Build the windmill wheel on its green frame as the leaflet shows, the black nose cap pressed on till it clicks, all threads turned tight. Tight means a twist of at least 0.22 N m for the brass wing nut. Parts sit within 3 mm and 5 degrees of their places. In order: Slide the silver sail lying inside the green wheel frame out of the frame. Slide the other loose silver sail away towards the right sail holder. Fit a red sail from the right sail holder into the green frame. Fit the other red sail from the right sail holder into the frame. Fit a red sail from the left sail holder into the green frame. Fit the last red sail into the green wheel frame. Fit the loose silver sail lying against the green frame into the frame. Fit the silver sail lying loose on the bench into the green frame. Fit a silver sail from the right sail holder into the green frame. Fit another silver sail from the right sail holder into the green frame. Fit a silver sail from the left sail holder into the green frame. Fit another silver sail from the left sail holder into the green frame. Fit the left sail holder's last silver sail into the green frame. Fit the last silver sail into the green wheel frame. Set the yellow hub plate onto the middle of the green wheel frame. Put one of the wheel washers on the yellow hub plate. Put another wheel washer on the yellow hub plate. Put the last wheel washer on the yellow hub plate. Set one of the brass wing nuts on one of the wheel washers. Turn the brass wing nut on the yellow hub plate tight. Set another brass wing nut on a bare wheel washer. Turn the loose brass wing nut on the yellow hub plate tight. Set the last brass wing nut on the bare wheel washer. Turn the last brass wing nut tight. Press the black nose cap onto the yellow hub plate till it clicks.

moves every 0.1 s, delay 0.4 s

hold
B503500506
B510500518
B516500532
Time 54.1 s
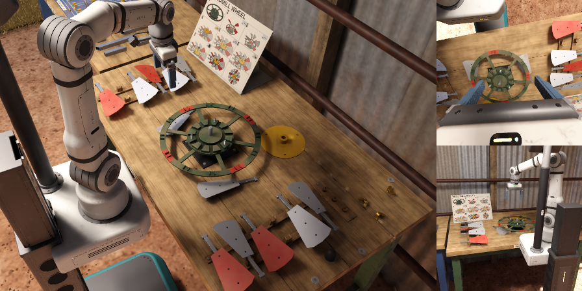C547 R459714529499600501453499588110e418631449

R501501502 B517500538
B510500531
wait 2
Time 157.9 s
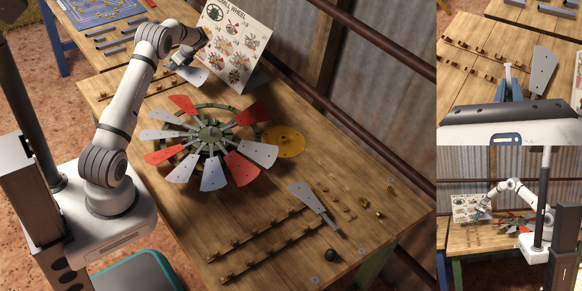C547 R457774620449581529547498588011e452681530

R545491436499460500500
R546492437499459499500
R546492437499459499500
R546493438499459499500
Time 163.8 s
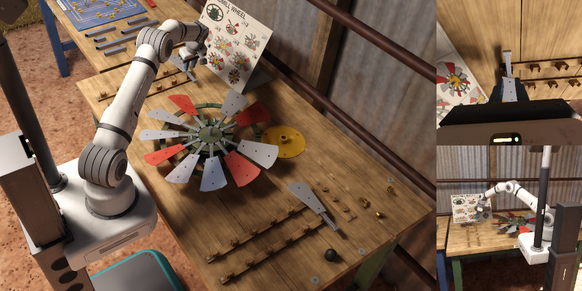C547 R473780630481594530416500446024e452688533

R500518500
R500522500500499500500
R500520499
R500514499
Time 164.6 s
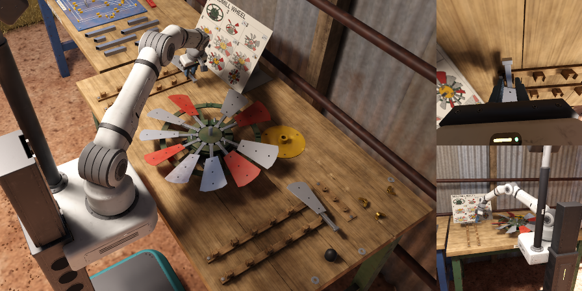C547 R473788630481594530416500445024e453692535

R500499499500500500476
hold
hold
R500500500
hold
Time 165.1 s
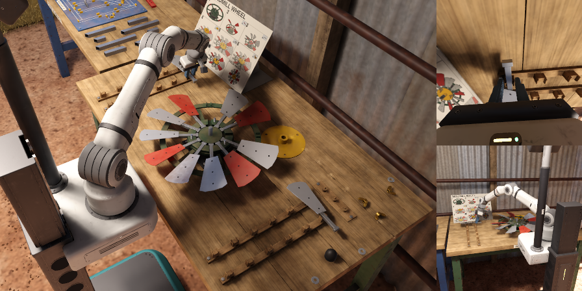C547 R473790630481594530416500446024e453693535

hold
R500496500
R500490499
R501482495500501500500
R503476488500503500500
R508473476500505500500
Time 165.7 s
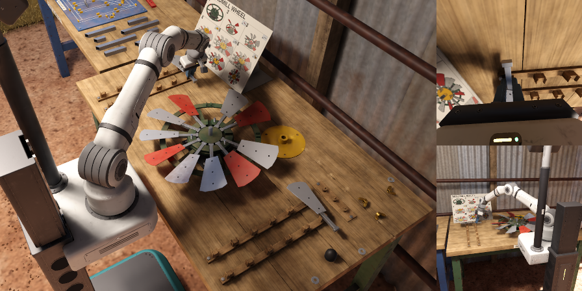C547 R473789630481594530416500445011e454693535

R512473463500507500500
R516478450500510500500
R518483442500512500500
R519488437500512501500
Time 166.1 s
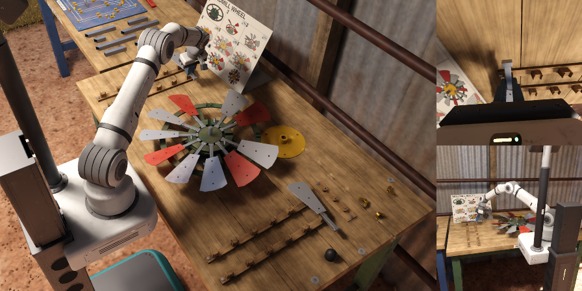C547 R474784628481594529415500447011e453688533

R520489436500512501500
R520490435500513500500
R520491435500513500500
R520492435500513500500
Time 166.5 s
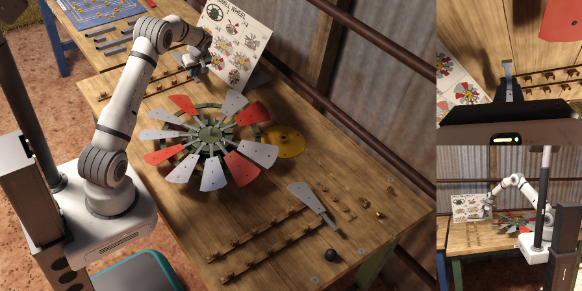C547 R480775610486594532409500458011e454670520

R520494437499513500500
R518500442499512500500
R515507451500510500500
R512513464500507500500
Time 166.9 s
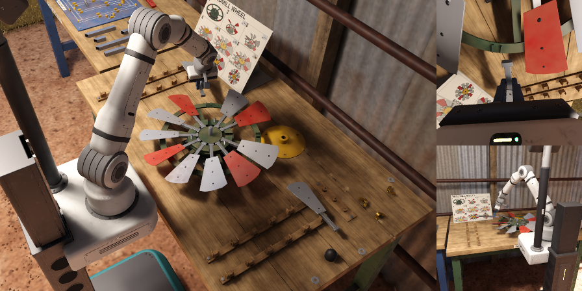C547 R487771584491593535403500475011e455655504

R509516476500504500500
R504516488500502500500
R501513496500501500500
R500506500
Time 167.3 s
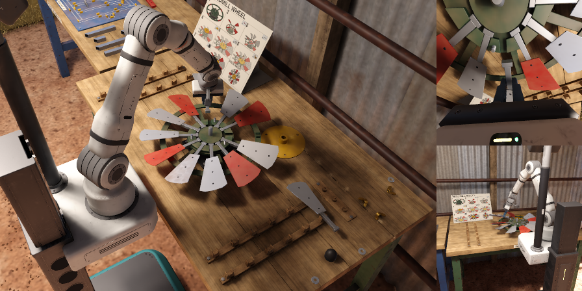C547 R494771561497593535400500491011e456648492

hold
hold
hold
R500501501
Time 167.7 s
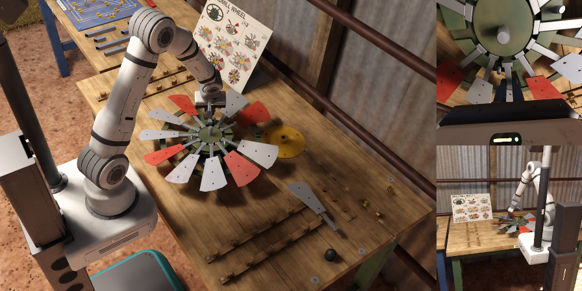C547 R496777554498594535400500496011e459649491

R500502501501500500500
R500503501
R500503500
R500505500
R500506500
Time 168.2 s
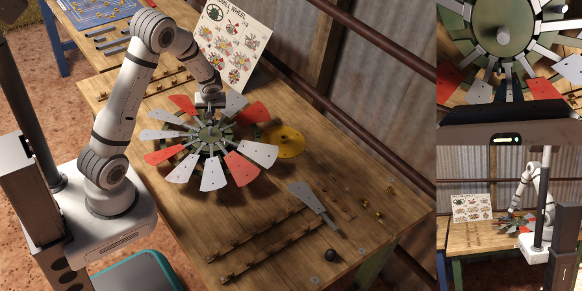C547 R496778554498594535400500495011e459649492

R500507500
R500506500
R500504500
hold
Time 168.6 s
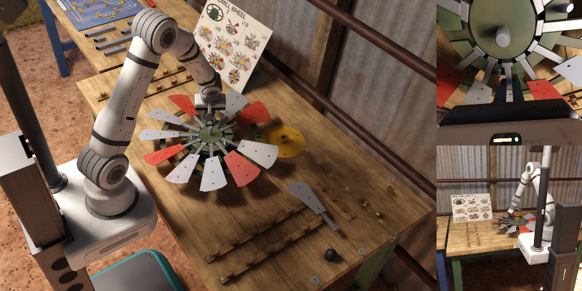C547 R496780554498593536400500496011e460650493

hold
R500501500500500500513
hold
hold
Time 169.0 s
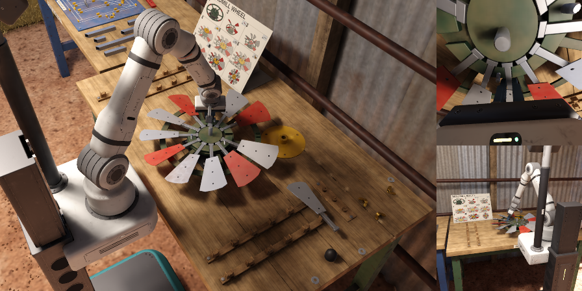C547 R496782554498593536400500496011e461651494

hold
hold
hold
R499494500
R500489499
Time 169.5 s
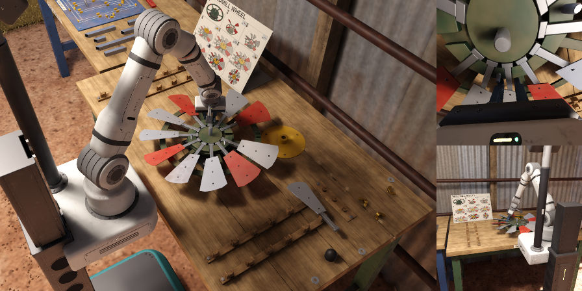C547 R497782554498593536400500496024e461651494

R504482495500499500500
R511479488500498500500
R521478477500497500500
R530482466500496500500
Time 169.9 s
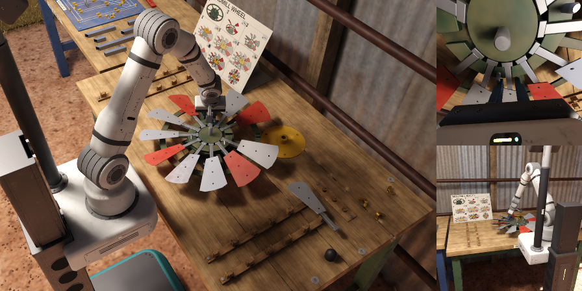C547 R496781554498593536400500496024e461651494

R539488456500494500500
R545494451500493500500
R548497448499493500500
R547498447499493500500
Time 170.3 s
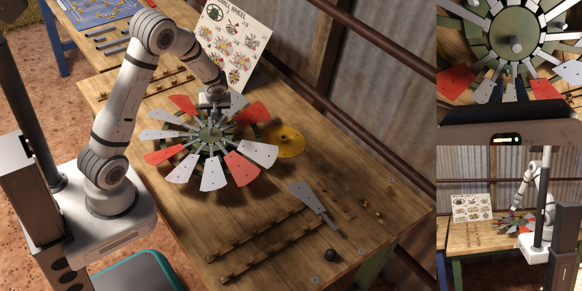C547 R502773548498593536400500492024e459647488

R547499446499492500500
R547500446500492500500
R548500447500493499500
R548500447499493499500
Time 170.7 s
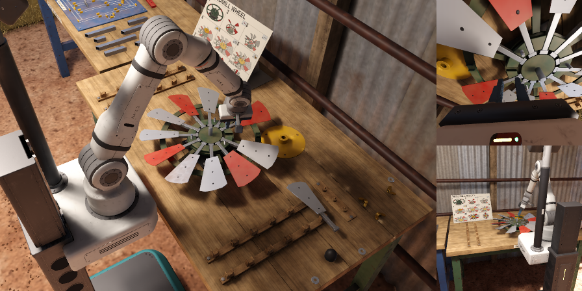C547 R519770528494593535401500483024e467647477

R548500447499493499500
R548500447499493500500
R547501447500493500500
R547501447500493500500
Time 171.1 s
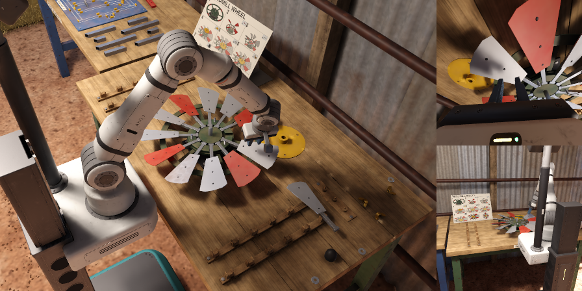C547 R538770506491593535404501473024e477651468

R547501447500493500500
R548501447499493499500
R548502447499493499500
R547503447500493499500
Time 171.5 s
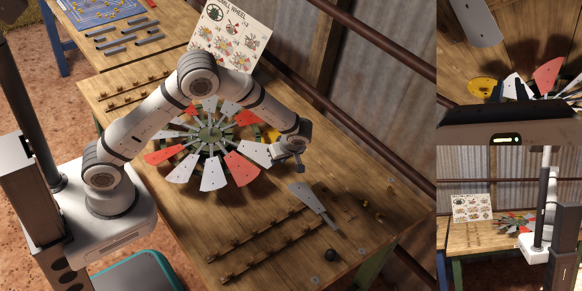C547 R557770484487593533407501463024e489658458

R544507450500493500500
R540510455500494500500
R532514466499495500500
R522517476
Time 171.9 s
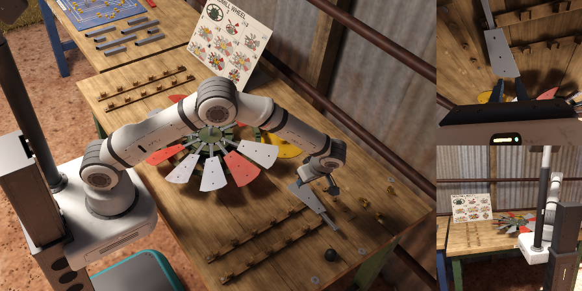C547 R575771463485594531411501454024e500670448

R512516487500498499500
R505513495
R501507499
hold
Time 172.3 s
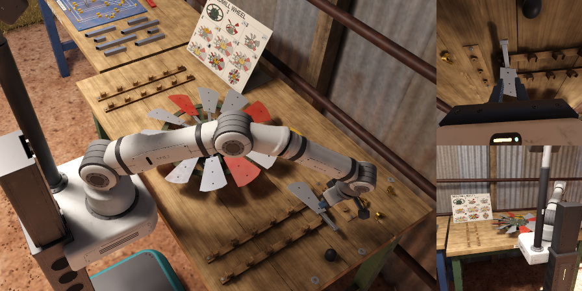C547 R589775446482594530415500447024e511689439

hold
hold
hold
R500504500
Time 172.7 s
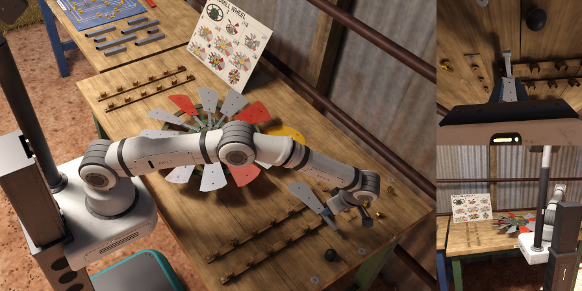C547 R591780443482594530416501446024e514697438

R500510500
R500518500500500501500
R501522500
R500520500
R500514500
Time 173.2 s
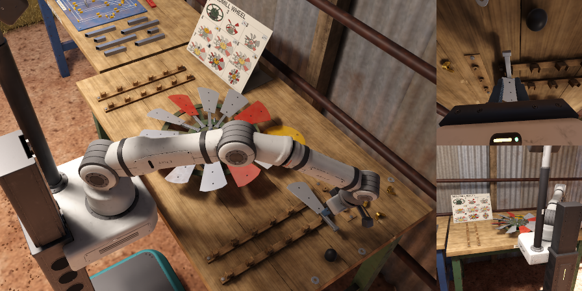C547 R591780443482594530416501446024e514696438

hold
R500502500
hold
hold
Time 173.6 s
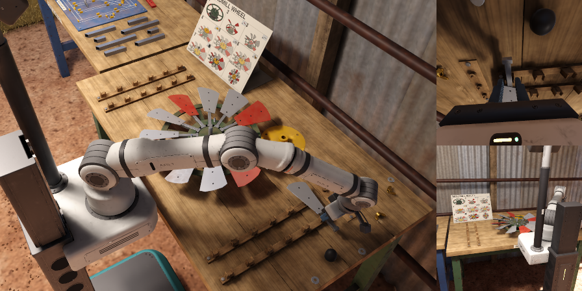C547 R592788443481594530416500446024e516701437

R500500500500500500476
hold
hold
hold
hold
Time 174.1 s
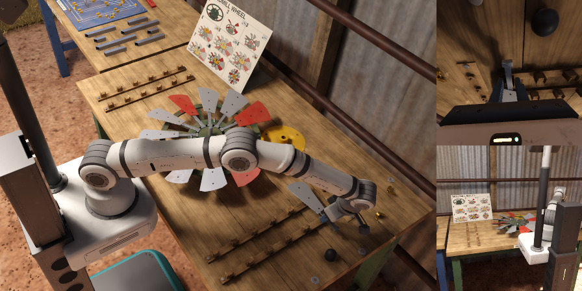C547 R592790443481594530416501446024e516702437

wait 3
R500495500
R500489501500501500500
R502481506500503500500
R504477513500506500500
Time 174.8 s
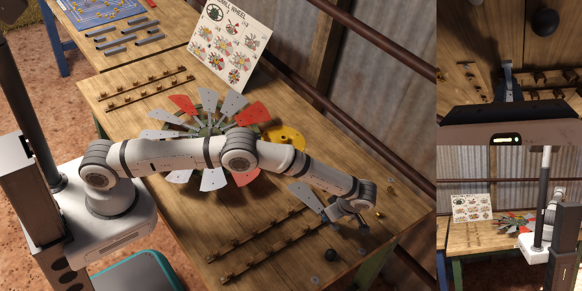C547 R592790443481594530416501446011e516702437

R509476527500513500500
R512477540501520500500
R512482554501527500500
R511486562500532500500
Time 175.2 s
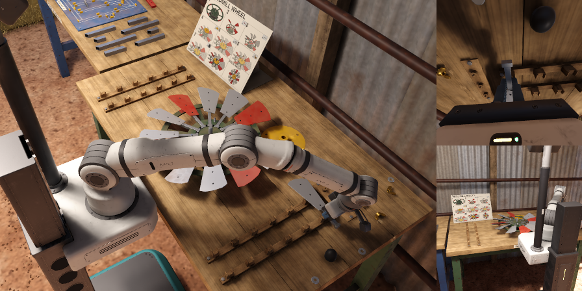C547 R592785445482594530415500448011e515700438

R504490566500535500500
R496491566500537500500
R485491563500538500500
R476491560500537500500
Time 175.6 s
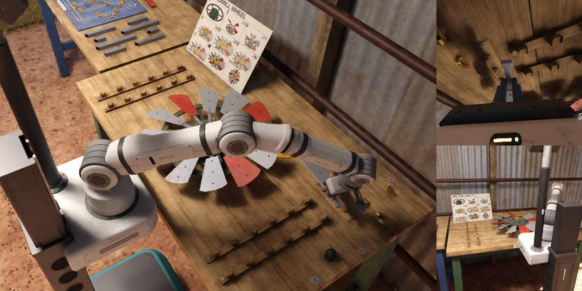C547 R597777462492594534403500476011e514694444

R467492555501536500500
R459493549501535500500
R452493543500533500500
R448493539500531500500
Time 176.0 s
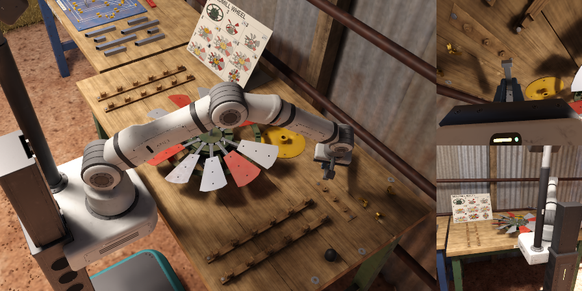C547 R595774488509594533404500527011e507681457

R444495535501529500500
R441496531501528501500
R439496527501527501500
R438496525500525501500
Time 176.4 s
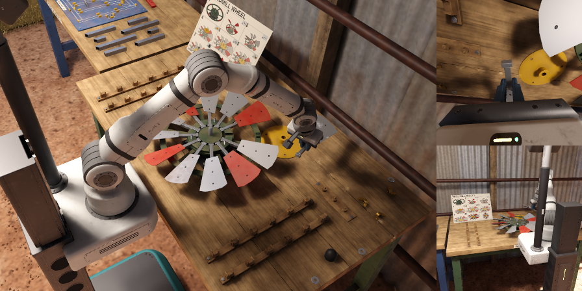C547 R579771507524594525427500568011e493665469

R436497522500524500500
R436499520500523500500
R441504516501520500500
R449509513501517500500
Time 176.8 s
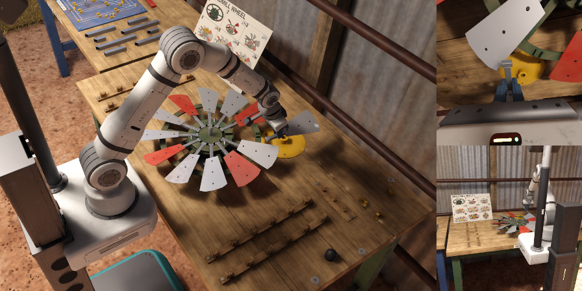C547 R556770520531594515457500590011e478654478

R462514509500513501500
R474517506500509501500
R487517503
R496513501
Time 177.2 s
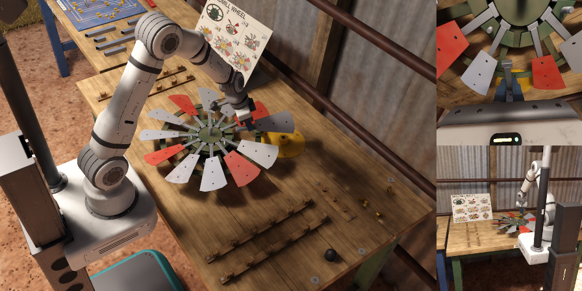C547 R531771528534594505485500599011e464647484

R500507500
hold
hold
R500498500500500499500
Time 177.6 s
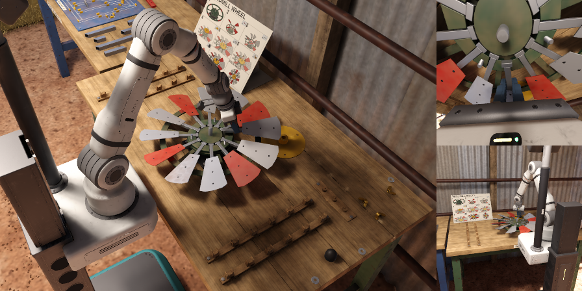C547 R522777530534594502496500600011e461648489

hold
R500499500
hold
hold
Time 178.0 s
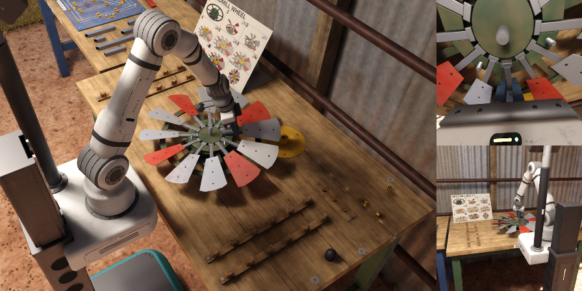C547 R522778530534594502496500600011e462649490

R500500500500501499500
R500501500
R500503500500500499500
R500505499
R500506499
R500506500
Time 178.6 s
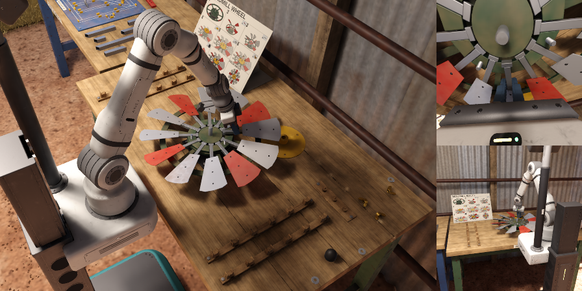C547 R522778530534594501496500600011e461649490

R500507500
R500505500
R500503500
hold
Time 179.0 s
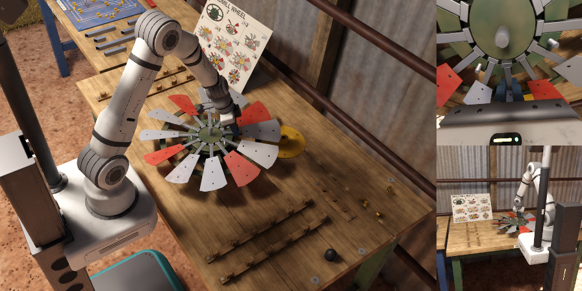C547 R522780530535594501496500600011e462650491

hold
R500500500500500500513
hold
hold
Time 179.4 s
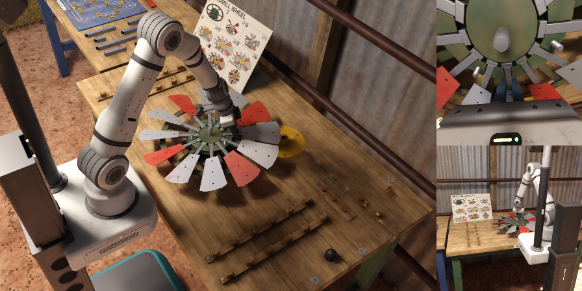C547 R522783530535594501496500600011e463651492

hold
hold
hold
hold
hold
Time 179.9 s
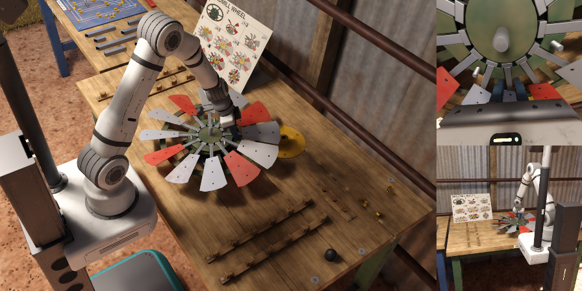C547 R522783530535594501496500600024e463651492

R500495500500500500528
R501490500
R504481500500500501500
R509474501500501502500
R520469504500501504500
R531469506499501507500
R544474508499502510500
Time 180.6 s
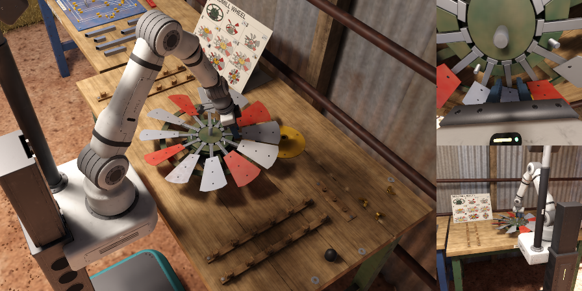C547 R522780530535594501496500600036e462650491

R553481509500502512500
R559491510500503513500
R560500511500503513500
R556511510500502512500
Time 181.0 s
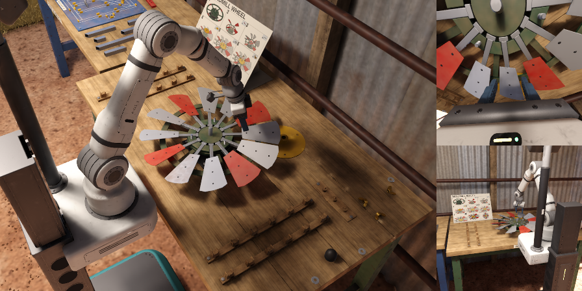C547 R531768532528596501498500600052e462648487

R548519509500502510500
R536528506500502507500
R524535504500501505500
R513536502
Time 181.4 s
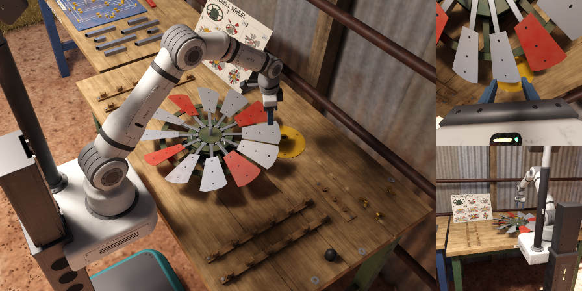C547 R554765535510600500501499600052e478660489

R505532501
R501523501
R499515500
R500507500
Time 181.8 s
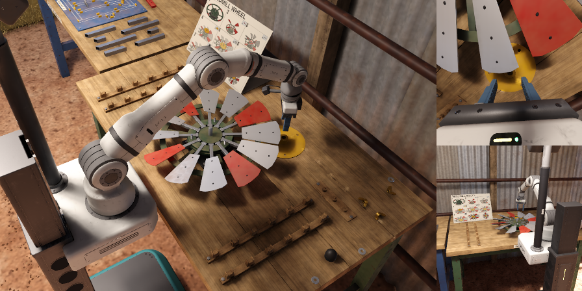C547 R567777537499600500503500600052e493679493

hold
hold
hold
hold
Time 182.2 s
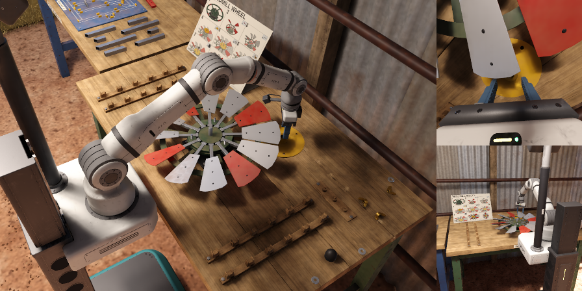C547 R568786538500600500503500600052e497685495

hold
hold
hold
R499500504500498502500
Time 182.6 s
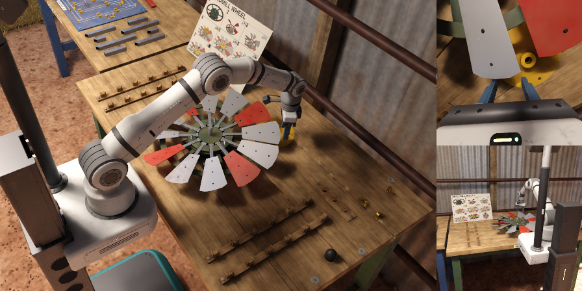C547 R568786538500600500503500600052e497685495

R498501510500496504500
R496502518500492508500
R493503524499489511500
R489504528499488512500
R485504528499489512500
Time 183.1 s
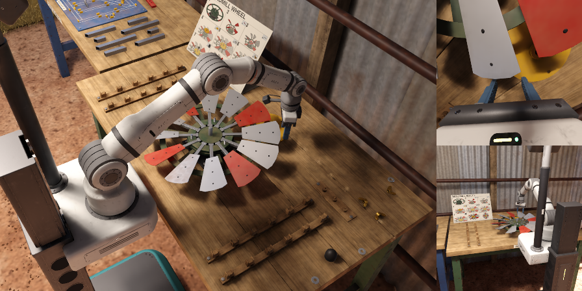C547 R568786538499600501502499600052e497686495

R482503525499492512500
R481503521498494511500
R483503515498496509500
R488502510499498506500
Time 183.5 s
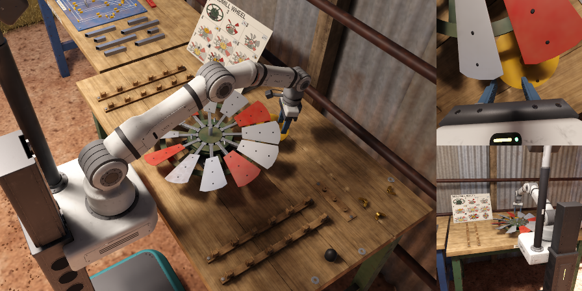C547 R566787547486599499489500599052e499698500

R493500504
hold
R499499500500500500500
hold
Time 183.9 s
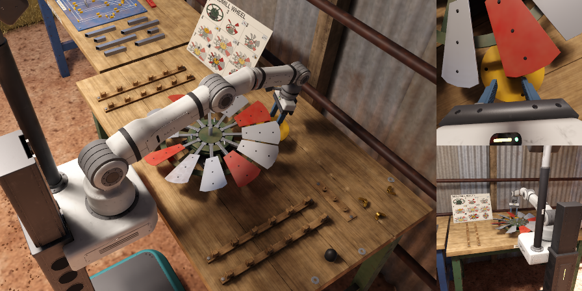C547 R559788556472596495479499598052e500713506

hold
R499503499
R498508498
R496515498
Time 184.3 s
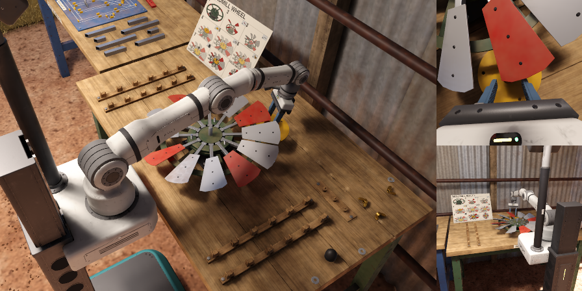C547 R557788557469595495479499598052e500715507

R494519499
R495516499
R496510499
hold
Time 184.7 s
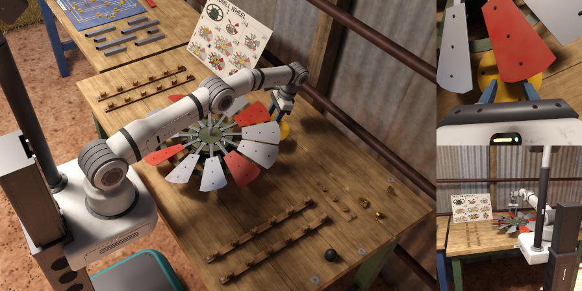C547 R557790557469595495479499598052e500715507

hold
hold
R500500500
hold
